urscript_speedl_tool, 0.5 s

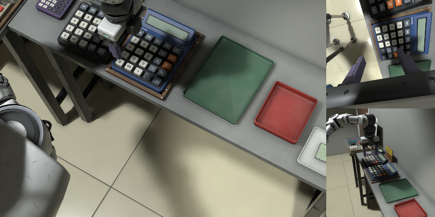R -156 1110 646, 0 100 -1, 50 1 86, 70. Camera 1278, -6 92 39, 100 6 0

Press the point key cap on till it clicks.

halt
